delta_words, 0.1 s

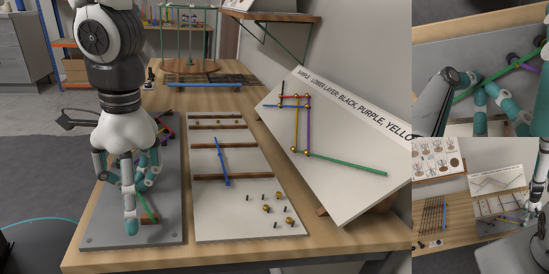R -121 295 341, 1 100 -1, 85 0 53, 12, tips 0 -13 147, 104 -34 136, 8 11 147, -9 11 147, -105 -34 136. Camera 320, 2 49 87, 100 -4 0

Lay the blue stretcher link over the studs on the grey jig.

R up 1 open 1t500499500i507498494m500500500r500500500l494498494
